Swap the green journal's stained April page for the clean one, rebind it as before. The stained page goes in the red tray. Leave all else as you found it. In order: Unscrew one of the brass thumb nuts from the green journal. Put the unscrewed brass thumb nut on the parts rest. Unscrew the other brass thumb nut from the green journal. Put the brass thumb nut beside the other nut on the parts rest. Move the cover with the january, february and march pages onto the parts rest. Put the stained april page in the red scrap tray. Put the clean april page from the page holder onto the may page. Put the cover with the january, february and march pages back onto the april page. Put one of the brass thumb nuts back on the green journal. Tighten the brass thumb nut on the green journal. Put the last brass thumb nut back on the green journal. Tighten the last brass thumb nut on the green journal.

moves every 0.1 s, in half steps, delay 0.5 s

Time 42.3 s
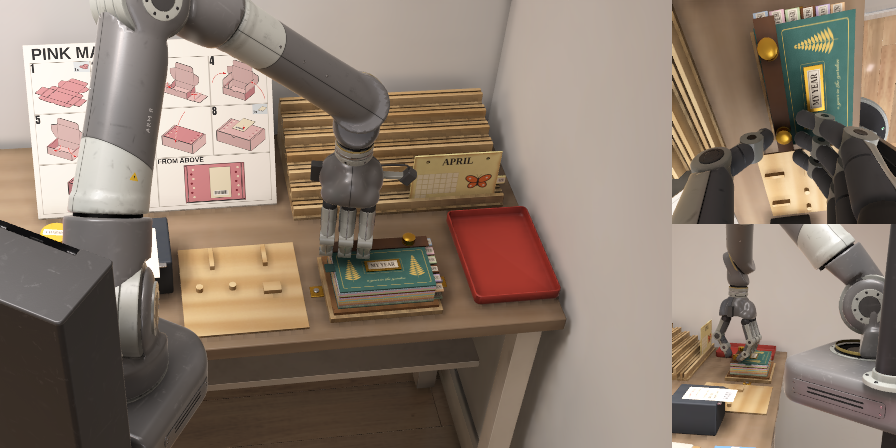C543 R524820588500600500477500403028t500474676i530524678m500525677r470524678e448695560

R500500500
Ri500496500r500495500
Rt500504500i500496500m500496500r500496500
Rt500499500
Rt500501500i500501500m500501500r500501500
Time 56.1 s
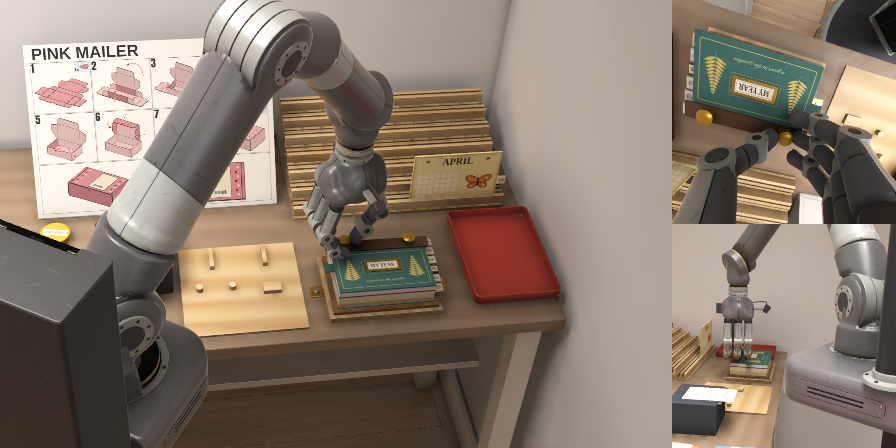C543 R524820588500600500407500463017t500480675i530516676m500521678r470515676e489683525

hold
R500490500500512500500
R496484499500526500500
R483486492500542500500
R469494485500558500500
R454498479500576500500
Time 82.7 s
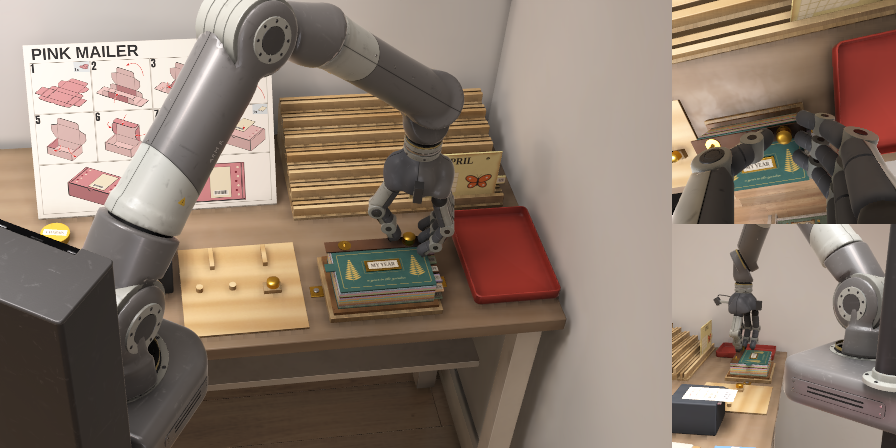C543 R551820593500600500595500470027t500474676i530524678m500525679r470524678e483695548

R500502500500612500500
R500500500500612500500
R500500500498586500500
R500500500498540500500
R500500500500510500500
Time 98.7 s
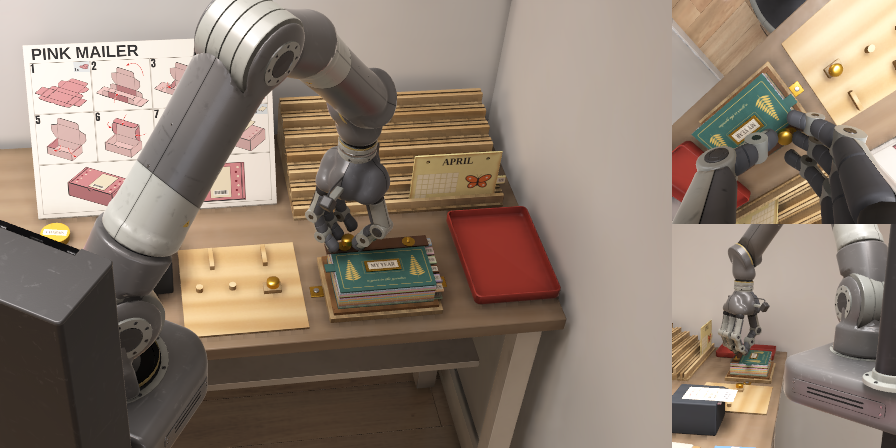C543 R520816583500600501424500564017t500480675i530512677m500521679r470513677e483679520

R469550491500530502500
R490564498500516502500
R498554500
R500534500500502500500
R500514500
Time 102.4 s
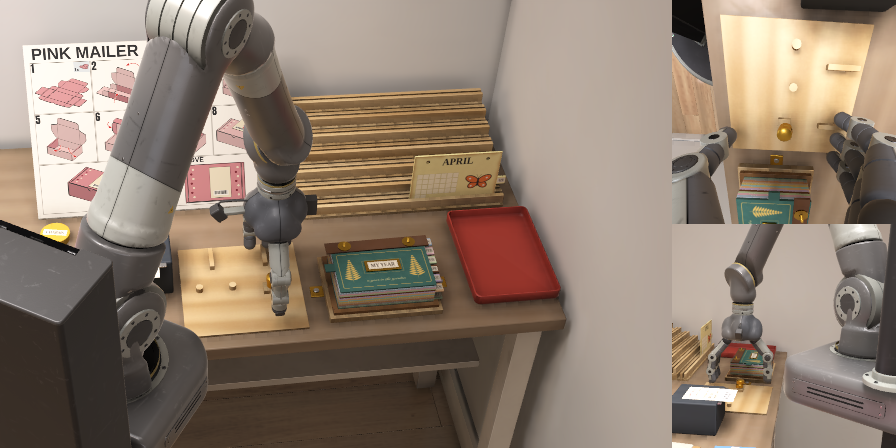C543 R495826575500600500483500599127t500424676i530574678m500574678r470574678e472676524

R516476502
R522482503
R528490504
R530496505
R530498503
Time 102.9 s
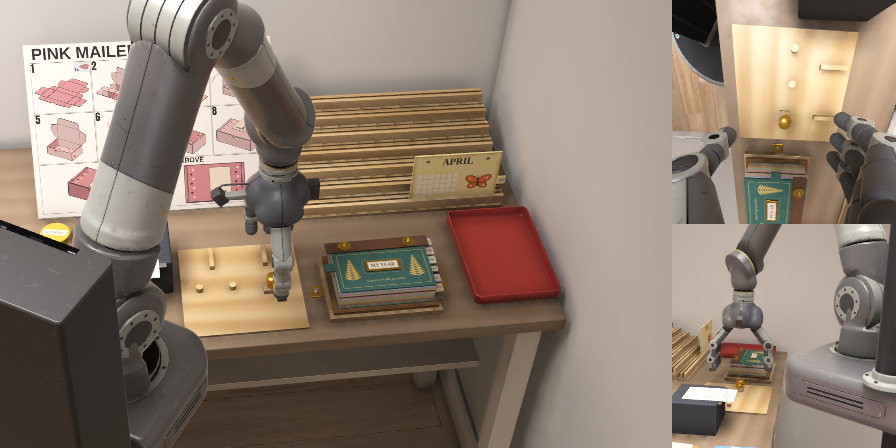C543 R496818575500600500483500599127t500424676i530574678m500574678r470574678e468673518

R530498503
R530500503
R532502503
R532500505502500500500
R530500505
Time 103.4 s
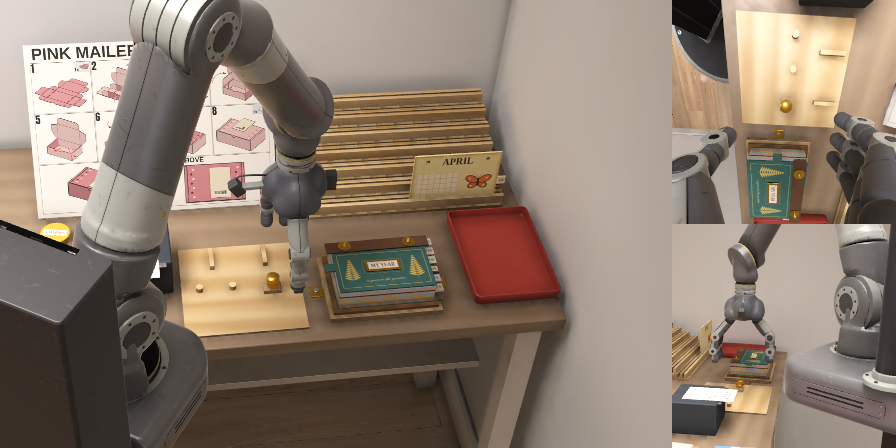C543 R503815576500600500483500599127t500424676i530574678m500574678r470574678e470673518

R530500503
R530500503
R530498505
R530500503
R530500503
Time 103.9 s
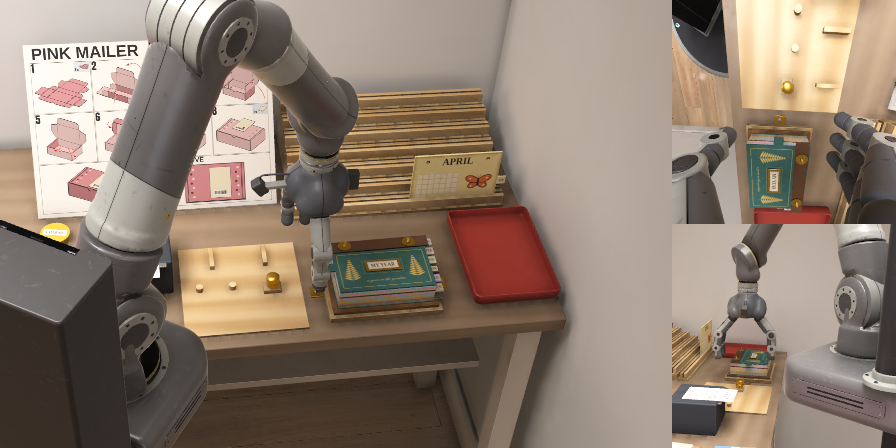C543 R512815577499600501483499599127t500424676i530574678m500574678r470574678e474675519

R530500503
R530500505
R530500505
R530500503502500499500
R530500503
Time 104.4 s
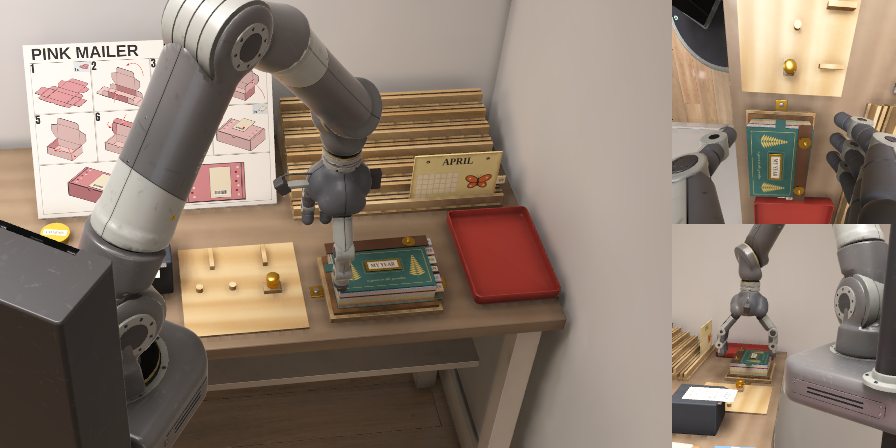C543 R520815578499600500483499599127t500424676i530574678m500574678r470574678e478677520

R530500503
R530500505
R530500505
R530502503
R528508502
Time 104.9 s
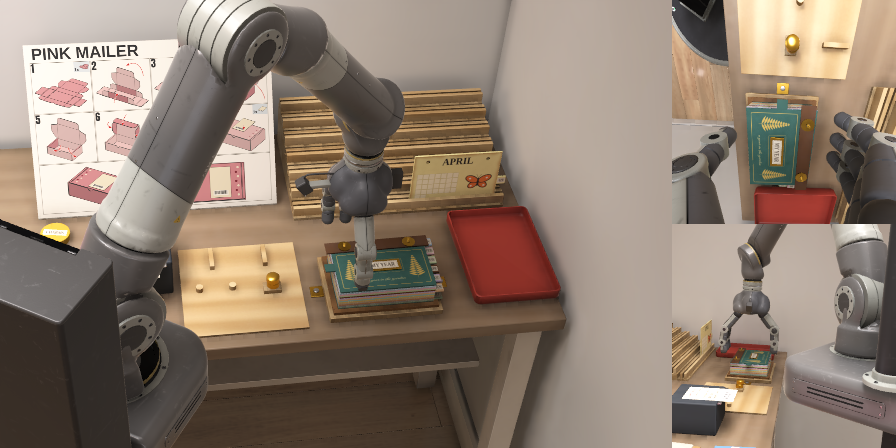C543 R529815579500600501483498599127t500424676i530574678m500574678r470574678e483679521

R524514502
R516522502
R508526502
R502530500
R500530500
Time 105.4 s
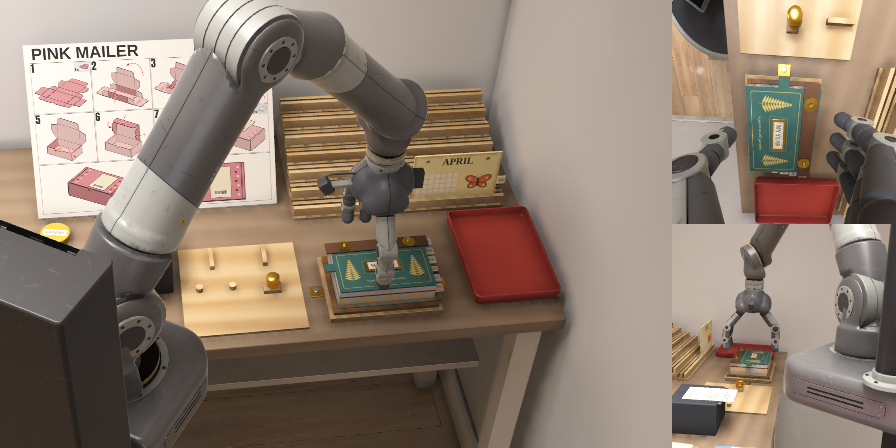C543 R537816580500600501483499599127t500424676i530574678m500574678r470574678e487682523

R500526500
R500522500
R500514500
R500506500
hold
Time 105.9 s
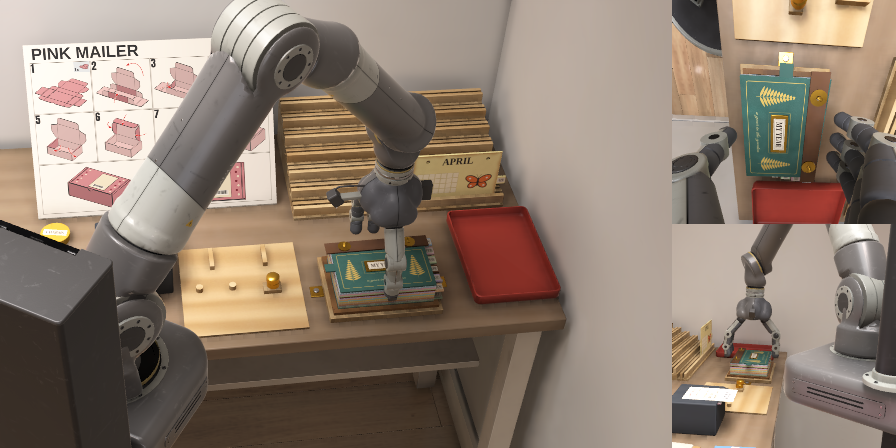C543 R540823580500600501483499599127t500424676i530574678m500574678r470574678e492686526

hold
hold
R500502500
hold
hold
hold
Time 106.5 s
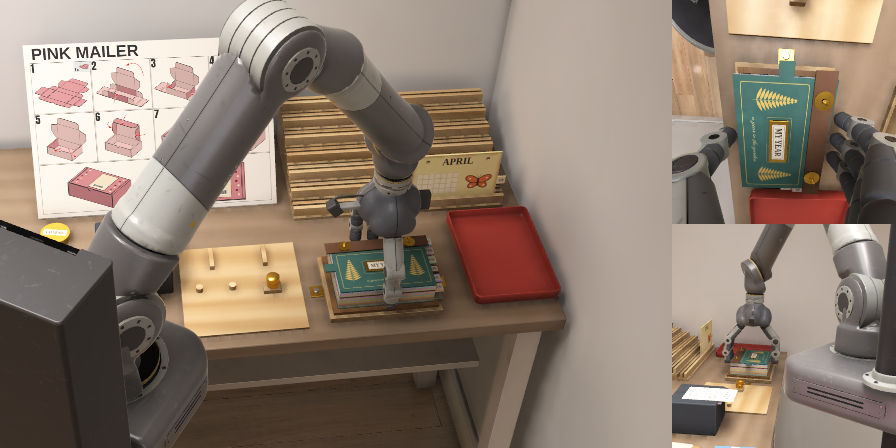C543 R540827580500600502483498599127t500424676i530574678m500574678r470574678e493687527

hold
Rt500510500i500492500m500492500r500492500
Rt500513500i500488500m500489500r500488500
Ri500488500m500489500r500488500
Rt500498500i500495500m500496500r500495500
Rt500498501i500499500m500499500r500499500
Rt500505502i500497501m500498501r500497501
Rt500513502i500495501m500496501r500495501
Ri500493501m500494501r500493501
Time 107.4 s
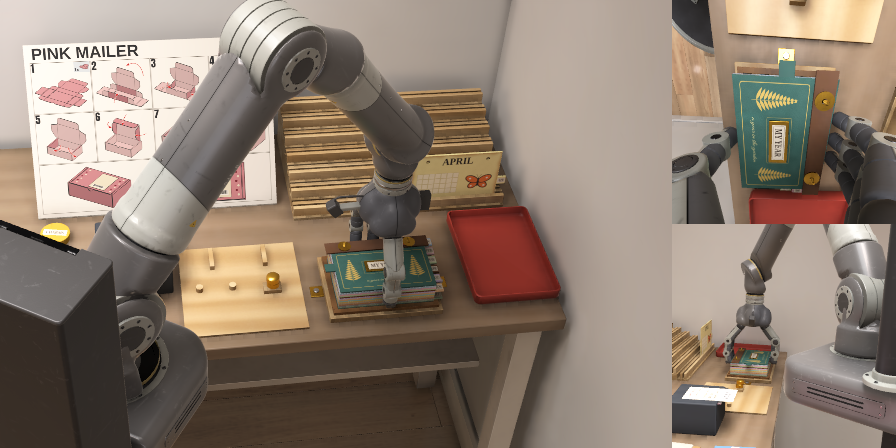C543 R540827580500600501483499599112t500431676i530566678m500566678r470566678e493688527

R500500502t500514500i500490500m500490500r500490500
R501500506i500489500
R503500507
Rt500515501i500492500m500493500
R500498498r500493500
R496498491
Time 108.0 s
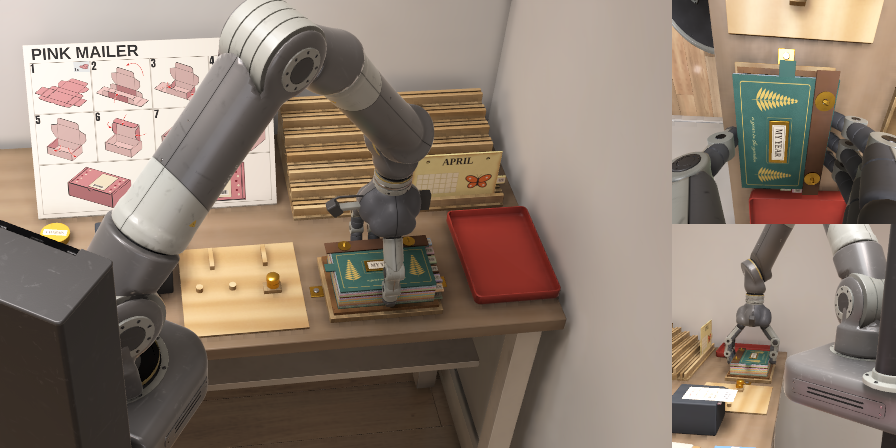C543 R540827580500600501483499599110t500431677i530565678m500565679r470565678e493688527

R494498488
hold
R499498498
R500498502
R501494502
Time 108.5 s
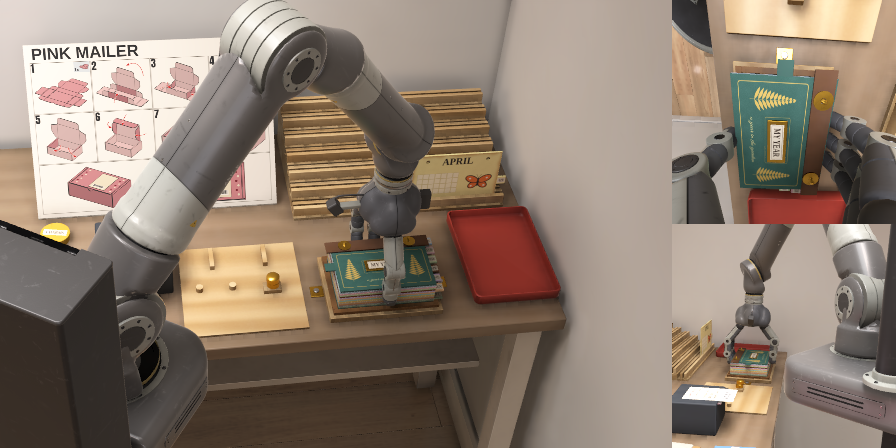C543 R540827581500600501483499599110t500429676i530562678m500563678r470563678e493687527

R501490502
R500484500
R500474500
R500468500
R500470500
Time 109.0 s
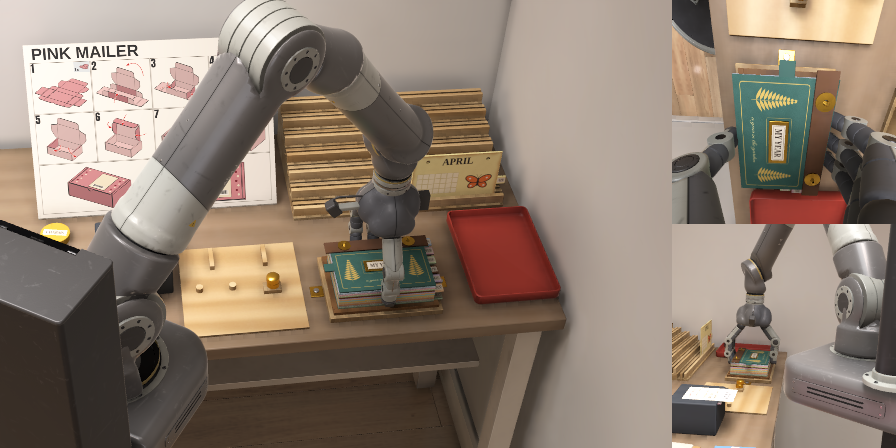C543 R539826580500600501483499599110t500430676i530564678m500564678r470563678e493687527

R500478500
R500484502
R500490500
R500496500
hold
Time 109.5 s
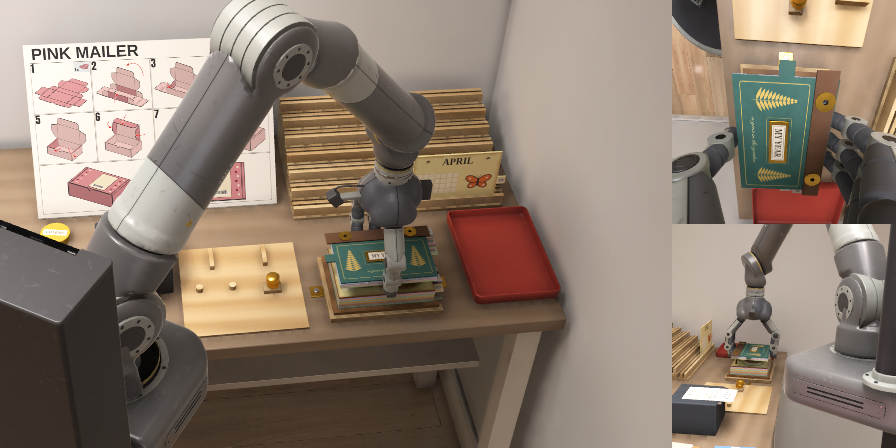C543 R539820580500600502483498599110t500430676i530564678m500564678r470563678e490684525

hold
R491500502
R481500504
R463498508
R446498512
R427498516500502500500
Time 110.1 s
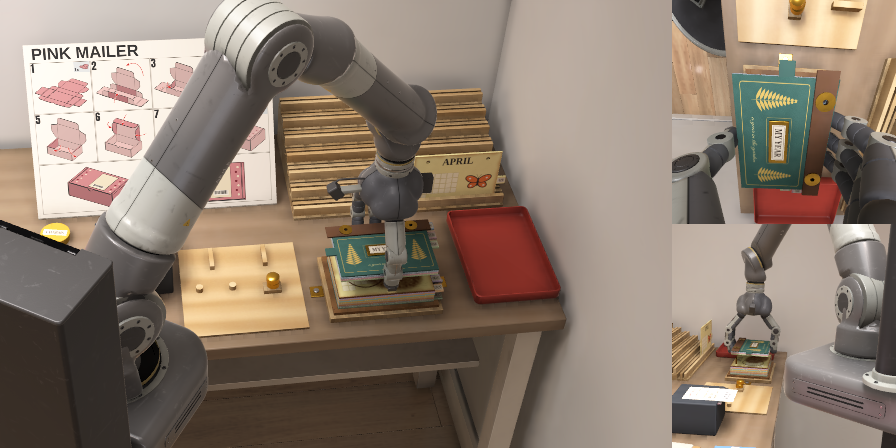C543 R539818580500600502483498599110t500430676i530564678m500564678r470563678e489684524

R412498519
R401500520
R397502519498500501500
R397508521
R399516522
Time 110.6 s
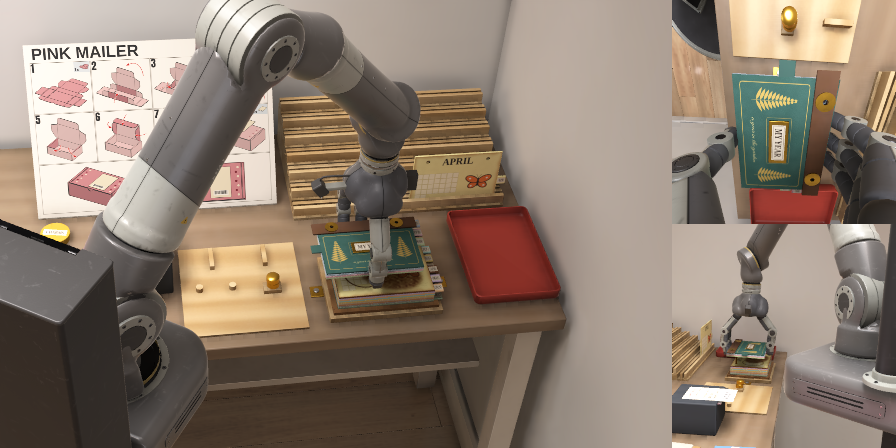C543 R530818582500600502483498599110t500430676i530564678m500564678r470563678e484681525

R405524521
R412528519
R431532515
R451534509
R474540504
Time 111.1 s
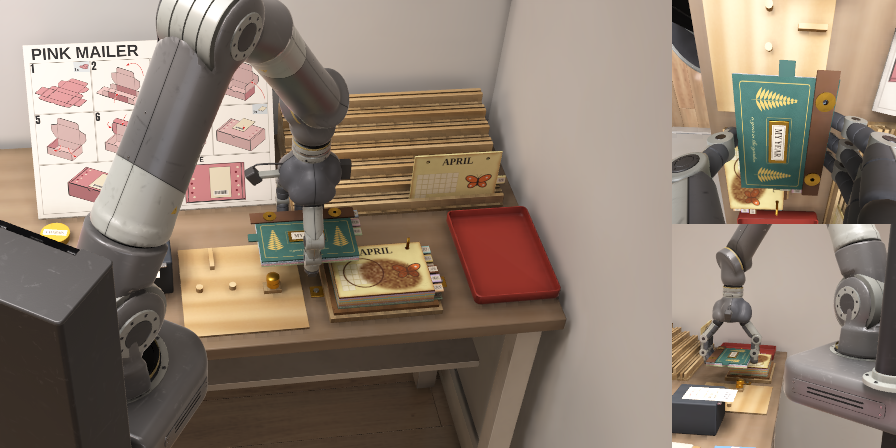C543 R502820588500600500484500599110t500430676i530564678m500564678r470563678e472678528

R489542502e516520526
R498532500
R502518499
hold
hold
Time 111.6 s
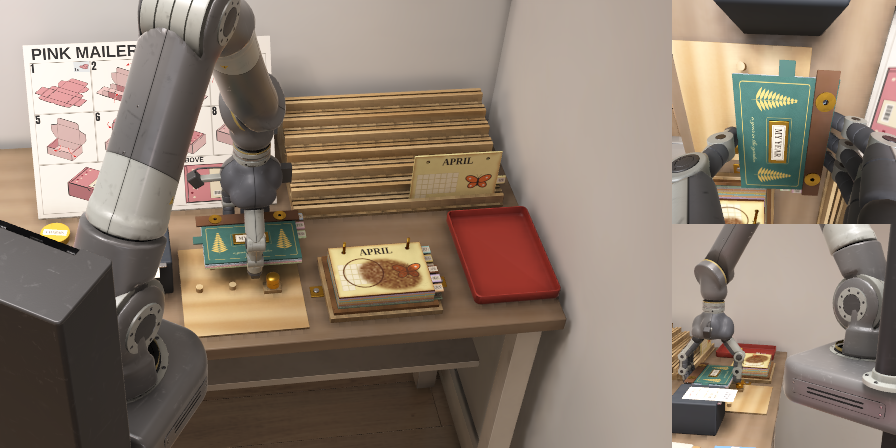C543 R483828592500600500484500599110t500430676i530564678m500564678r470564678e469681536

hold
R500502500t500507501i500495501m500496501r500496501
Rt500499500i500499500m500499500r500499500
Rt500498500i500502500m500502500r500502500
Rt500498500i500503500m500503500r500503500
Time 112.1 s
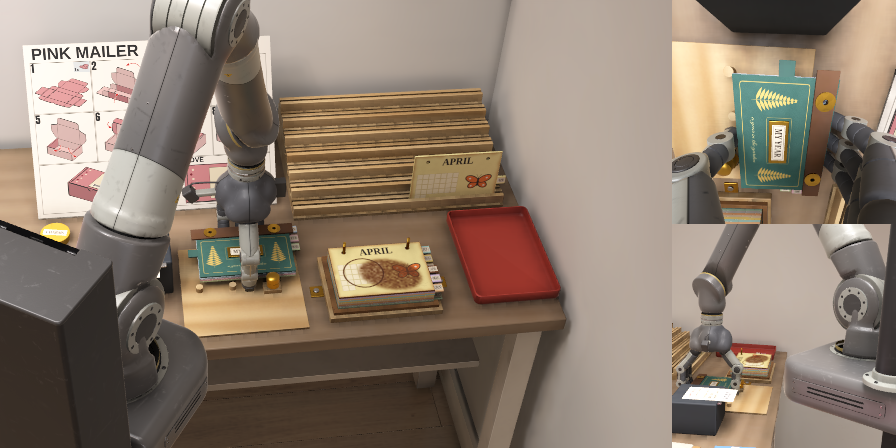C543 R482835592499600500484500599114t500428676i530565678m500565678r470565678e471683539

Rt500497500i500504500m500504500r500504500
Rt500493500i500509500m500508500r500508500
Rt500491500i500509500m500508500r500509500
Rt500492499i500506500r500506500
Rt500494499
Rt500497499
Rt500499500
Rt500501500
R500492500t500502500
R500476500t500503500
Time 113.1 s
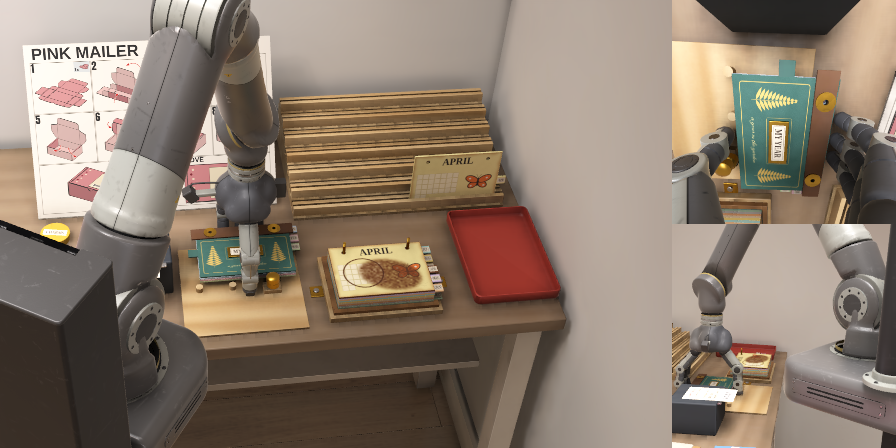C543 R482835592499600500484500599131t500420676i530574678m500574678r470574678e471683539

R500450500t500504500
R500422498
R515418495
R537436490
R568462483500500500500
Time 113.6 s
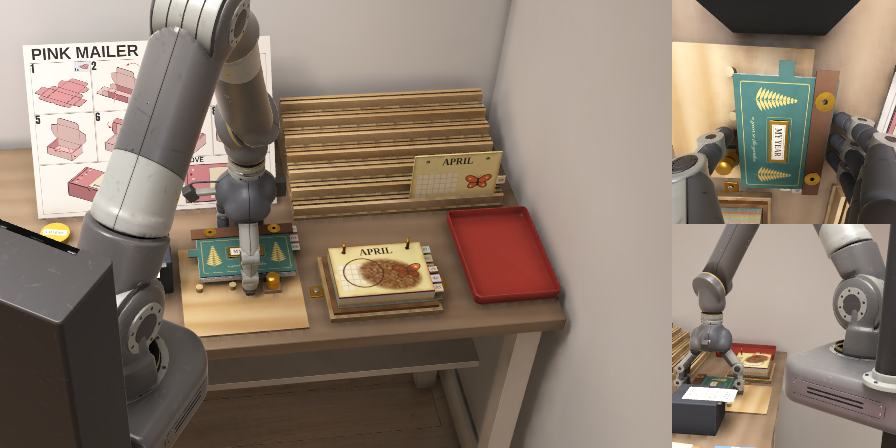C543 R482832592499600500484499599130t500420675i530574678m500574678r470574678e471682537

R596484475
R610498470
R614502469
R612500468
R610500468
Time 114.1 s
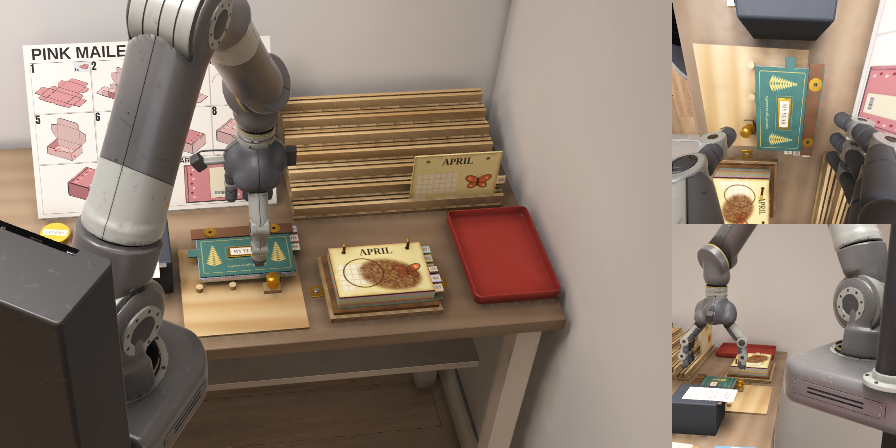C543 R490815590500600501484499599127t500423675i530574678m500574678r470574678e467675524

R594512475
R566530482
R537546490500500498500
R515554497
R502546500
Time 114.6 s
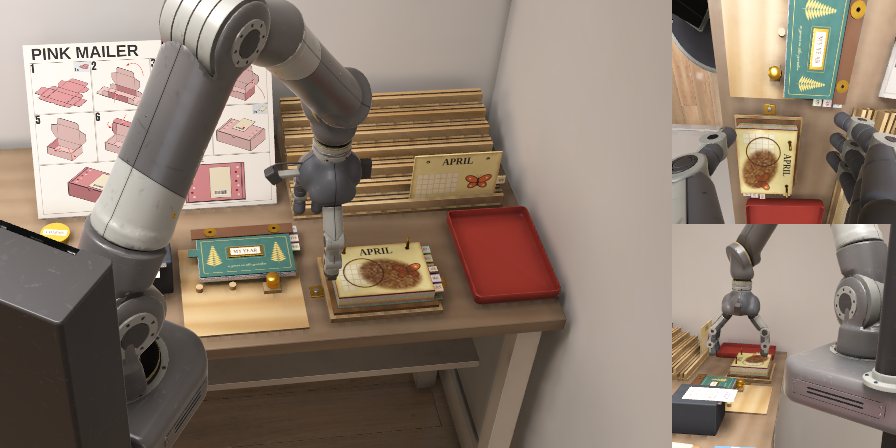C543 R521814581499600501484499599127t500423675i530574678m500574678r470574678e479678522

R498528501
R498512500
hold
hold
hold
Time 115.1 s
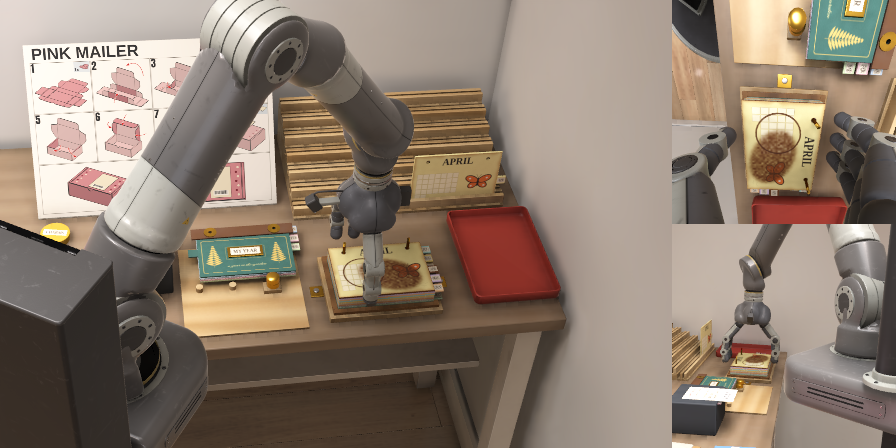C543 R531826579499600501484499599127t500423675i530574678m500574678r470574678e489684526

Rt500508500i500491500m500492500r500491500
Rt500512500i500488500m500489500r500488500
Ri500488500m500489500r500488500
Rt500503501i500495500m500496500r500495500
Rt500497501i500499500m500501500r500499500
Rt500503502i500497501m500498501r500497501
Rt500510502i500495501m500495501r500495501
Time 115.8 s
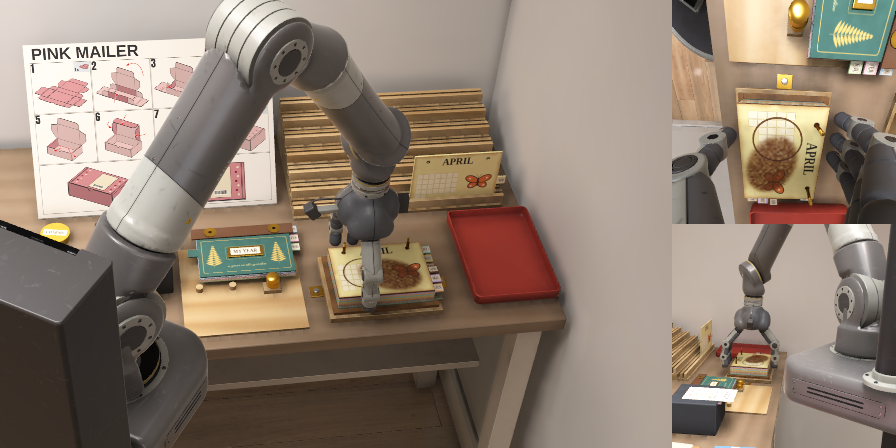C543 R531828579500600501484499599120t500426676i530570678m500570678r470570678e489685527

Rt500512502
R500496500t500514500i500492500m500492500r500492500
R500488500t500513500
R500474500
R498462500
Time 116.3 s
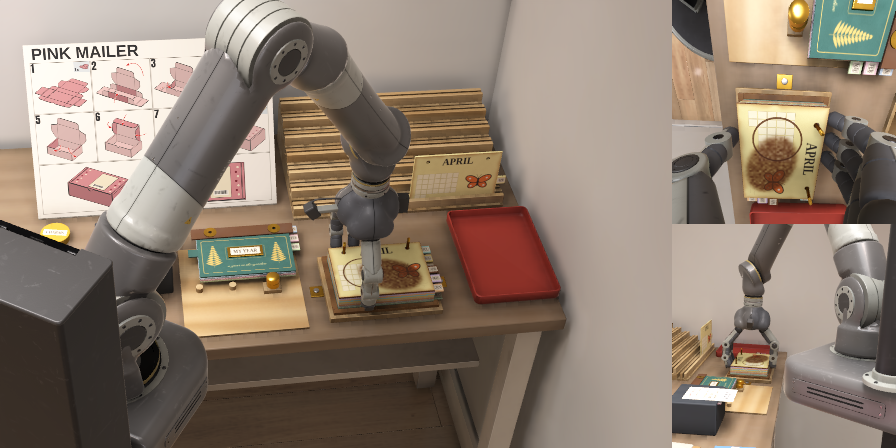C543 R531828579500600501484499599112t500429677i530564678m500564679r470564678e489685527

R498462500m500494500
R500470500
R500482500
hold
hold
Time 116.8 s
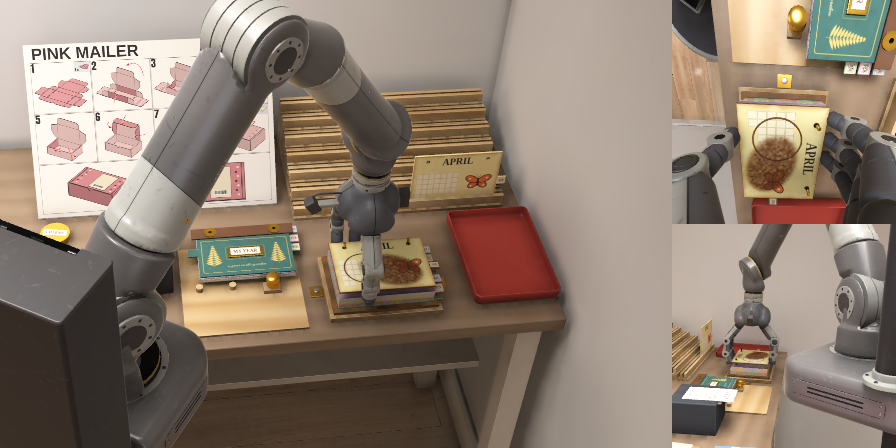C543 R531822579500600501484499599110t500430676i530563678m500563678r470563678e487682525

hold
R513500507500508500500
R527500515500520500500
R551500528500538500500
R573500539500556500500
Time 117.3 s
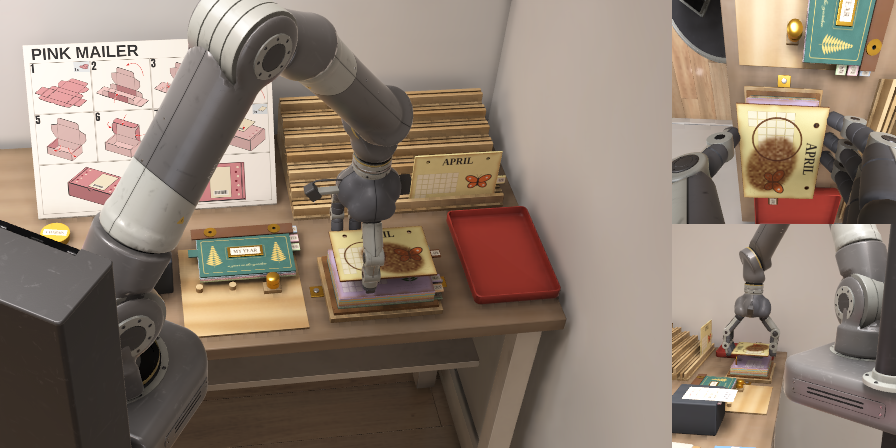C543 R531818579500600501484499599110t500430676i530563678m500563678r470563678e485681523

R591500550500568500500
R598502554500574500500
R602502554500576498500
R602502554502576499500
R602506554508576502500
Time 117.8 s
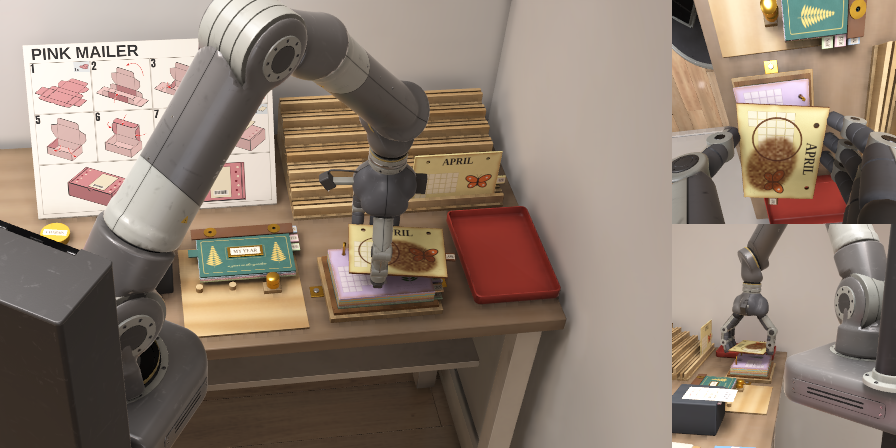C543 R542818585500600501512499599110t500430676i530563678m500563678r470563678e489686528

R603514552513576505500
R600522548521574509500
R591528543526566510500
R567534530523548507500
R541538518516530504500
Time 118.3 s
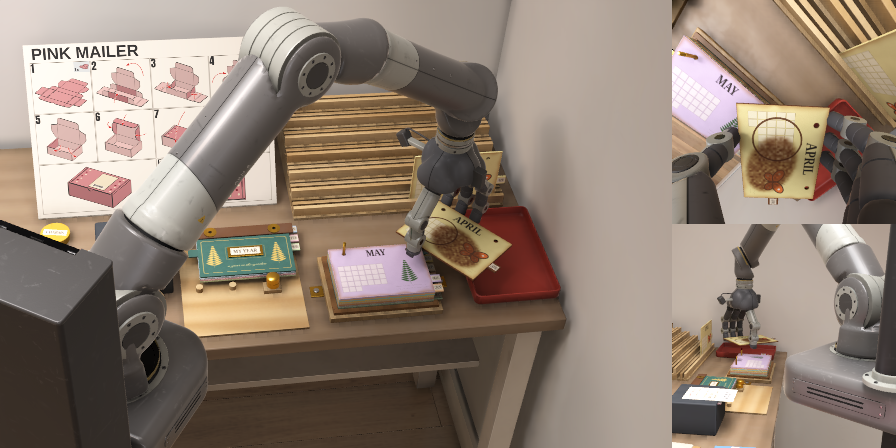C543 R569819600499600502576499565110t500430676i530563678m500563678r470563678e501705543

R516532510510514500500
R505524503
R503512497
R503506497
hold
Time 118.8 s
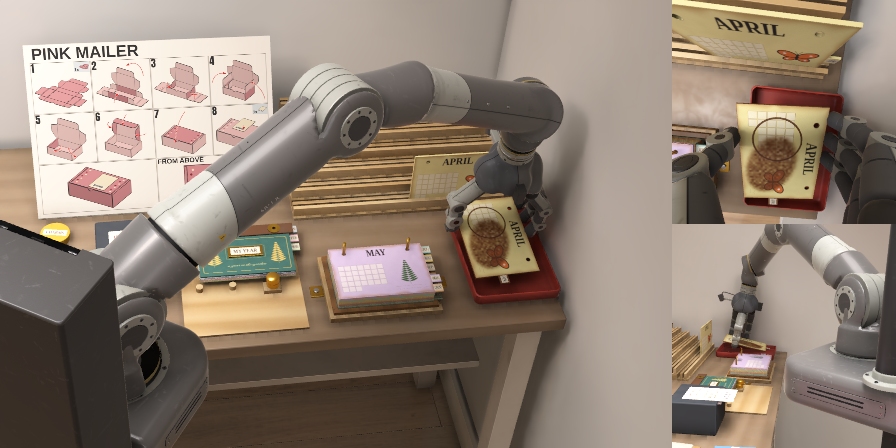C543 R590827610496598520598500517110t500430676i530563678m500563678r470563678e515725545

hold
Rt500506501i500497500m500497500r500497500
Rt500501500i500501500m500501500r500501500
Rt500499500i500502500m500502500r500502500
Rt500498500i500503500m500503500r500503500
Rt500497500i500504500m500504500r500504500
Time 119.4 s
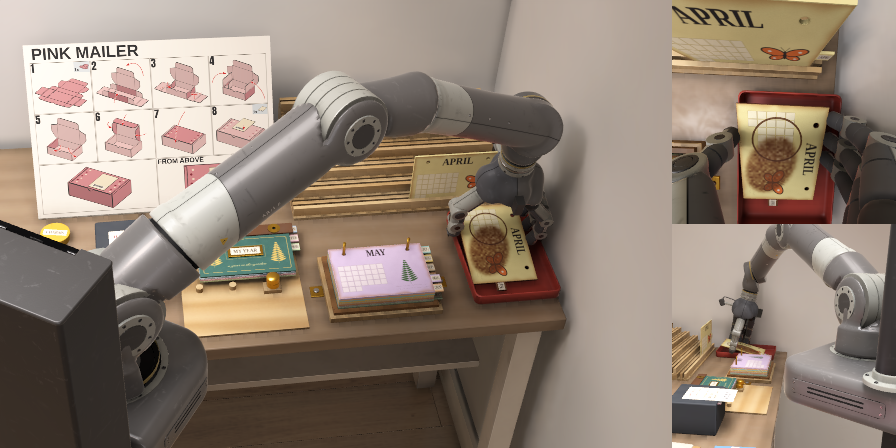C543 R590830611498597523599499516111t500428676i530563678m500563678r470563678e516726545

Ri500504500m500504500r500504500
Ri500505500m500504500r500504500
Rt500500501m500504499r500504499
Rt500501500i500505499m500504499r500504499
Rt500501500m500505499r500505499
R505494497i500505499
R505486497
R505468497i500505499m500505499r500505499
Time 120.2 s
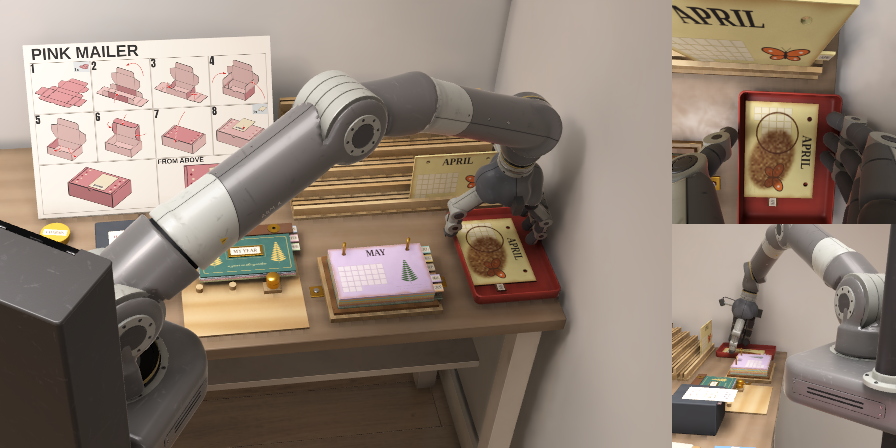C543 R590830611498597523599499516117t500426676i530566679m500566679r470565678e516726545

R499448496
R487444495
R469452493
R461466493t500501500i500501500m500499500r500500501
R468476495t500502500i500499501r500498501
R482488496t500502500i500498501
hold
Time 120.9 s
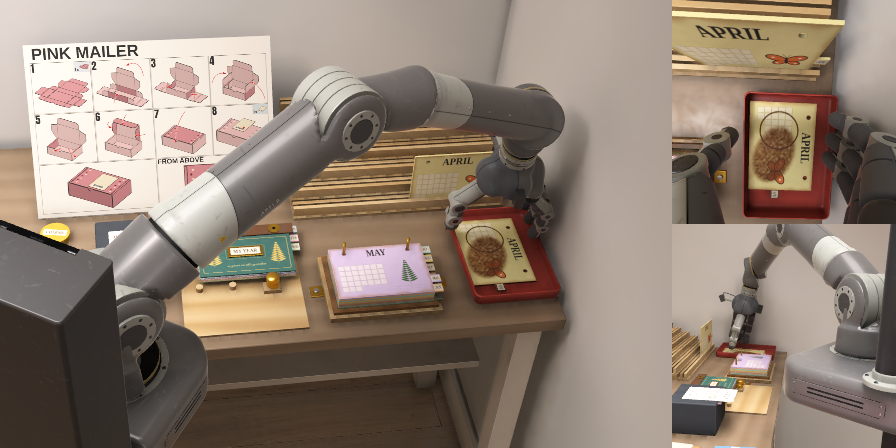C543 R589823610497597523599499515120t500426676i530569678m500569678r470569678e513720544

R498498500t500501500
Rt500501500m500499500
hold
R500496502499492498500t500508500i500493500m500491500r500492500
R499490506499480496500t500512500i500489500m500487501r500488500
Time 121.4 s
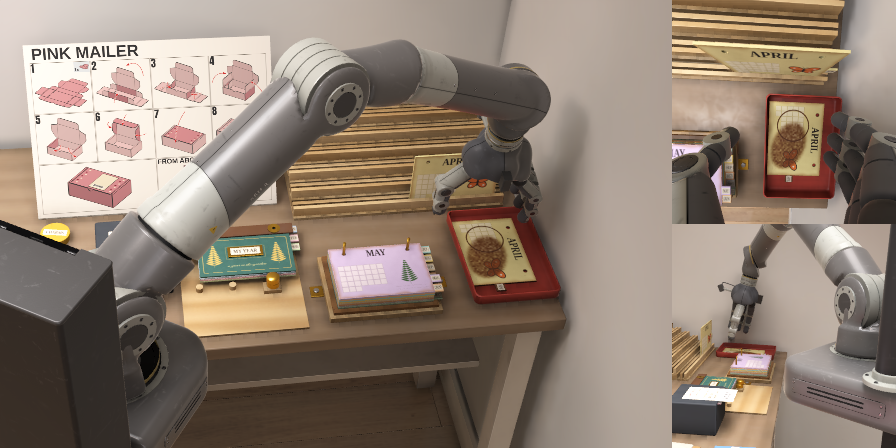C543 R582816609497597523599499516118t500428676i530569678m500570678r470569678e508711542

R493478515500460492500i500489500m500487501r500488500
R488464524499432487500t500508500i500489500m500487500r500488500
R485454531500412484500t500505500i500489500m500489500r500488500
R482450533500404482500t500505500i500489500m500489500r500488500
R481450539501400480500t500507500i500488500m500488500r500488500
R481456549501400480500t500509500i500488500m500488500r500488500
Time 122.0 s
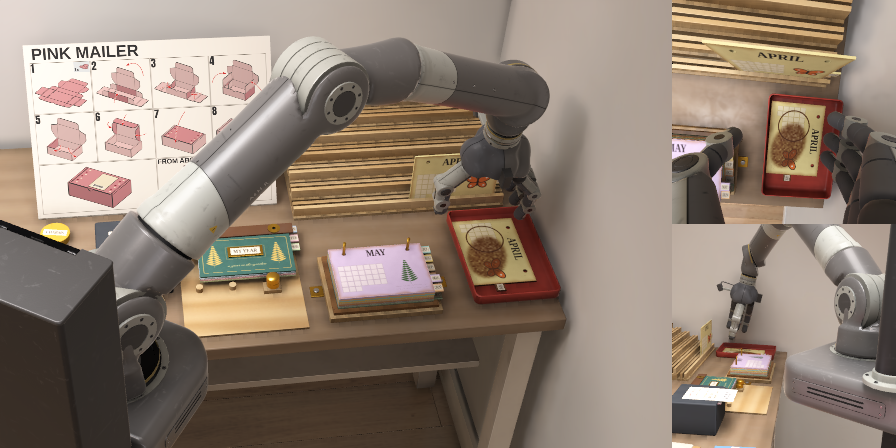C543 R582814610497598522596497527101t500436676i530561678m500560678r470561678e508711542

R482478560504408481500t500510500i500488500m500488500r500488500
R485502573510420484500t500512500i500488500m500488500r500488500
R490526563510444490500t500512500i500487500m500488500r500488500
R493546539507470496500t500512500i500487500m500487500r500488500
R496548516504488499500t500512500i500488500m500494500r500489500
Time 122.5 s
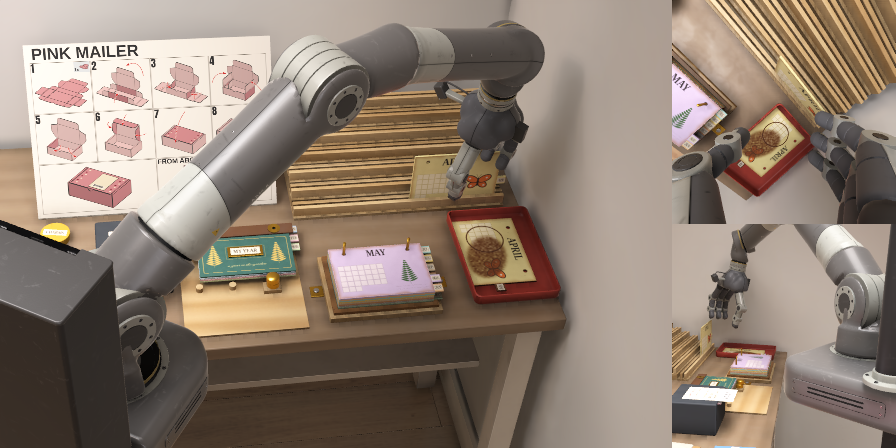C543 R577801619497598519539484591076t500444676i530545678m500543678r470543678e508711542

R499534504t500512500i500494500m500494500r500494500
R500520500t500512500i500495500r500496500
R500508500t500512500m500497500
Rt500502499i500497499m500497499r500497499
Rt500507497i500495498m500494498r500495498
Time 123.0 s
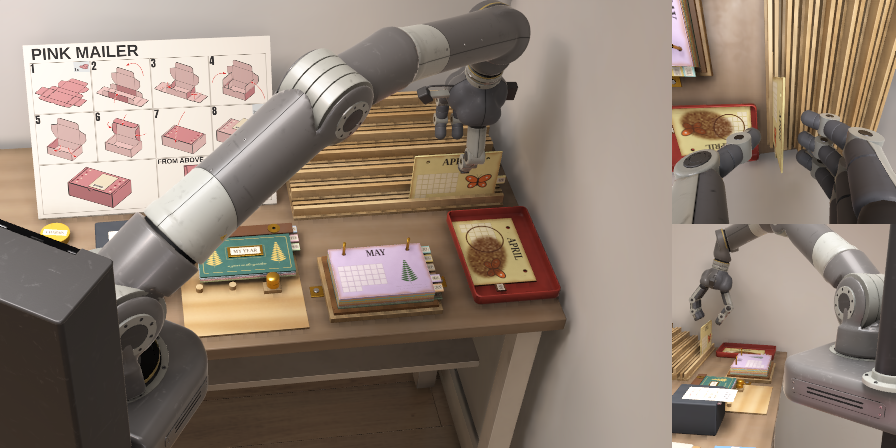C543 R574806634496597523484477596042t500460676i530527679m500525678r470526678e511721547

Rt500501500i500500499m500499500r500499500
Rt500505500i500498500m500499500r500499500
Rt500502501i500497501m500497501r500497501
Rt500503501
Rt500503500i500496500m500496500r500496500
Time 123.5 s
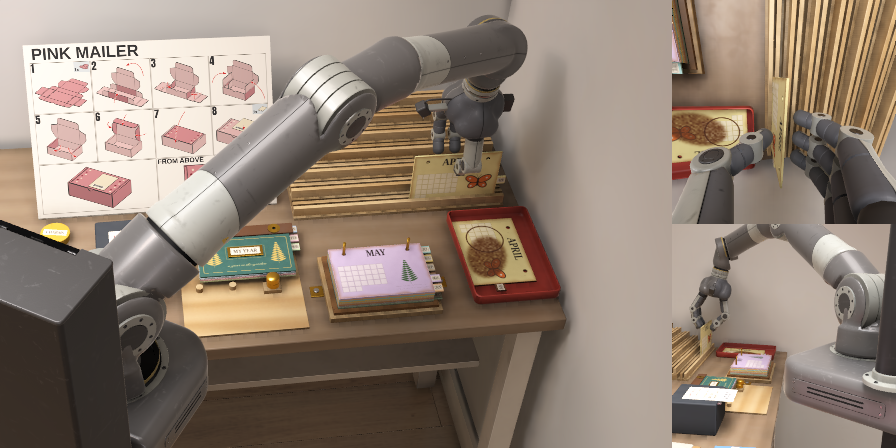C543 R574810634496597524484476596024t500473676i530520678m500520678r470520678e512721547

Rt500504500i500495500m500495500r500495500
Rt500505500i500495500m500495500r500495500
Ri500495500m500495500r500495500
Rt500504500i500495500m500495500r500495500
Rt500504500i500495500m500495500r500496500
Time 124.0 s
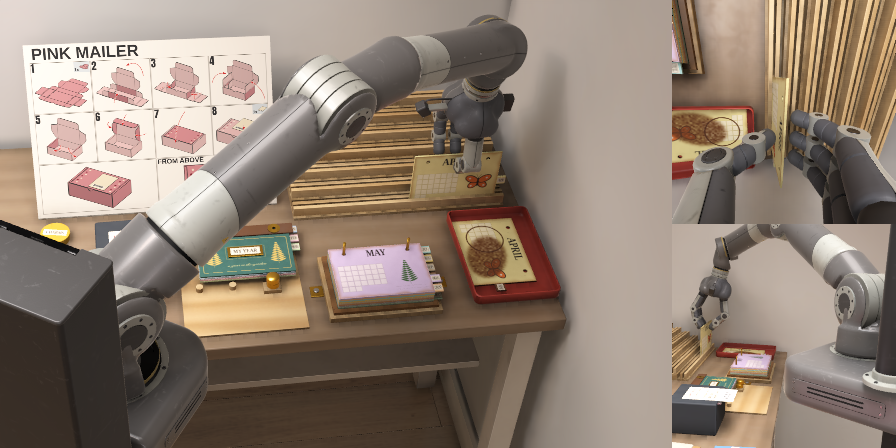C543 R574810634496597524484476596015t500477676i530516678m500516678r470516678e511721547

Rt500504500r500497500
Rt500499500i500499500m500499500r500499500
Rt500502499i500499499m500499499r500499499
Rt500505497i500497498m500497498r500497498
Rt500508497r500496498
